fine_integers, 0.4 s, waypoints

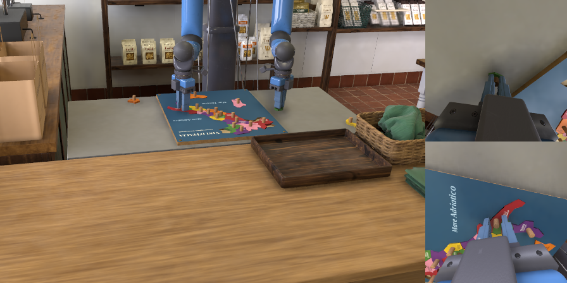R 363 -341 18, -1 0 -100, -96 -28 1, 26. L 428 53 10, 0 0 -100, 43 -90 0, 11. Base. Camera 2026 -867 719, -84 33 -44, 35 94 4
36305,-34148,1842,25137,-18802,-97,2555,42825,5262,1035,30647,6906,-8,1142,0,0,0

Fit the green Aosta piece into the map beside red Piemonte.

36127,-34326,3900,25132,-18801,-98,2556,43050,5101,2949,30648,6913,-2,0,3,-6,-2
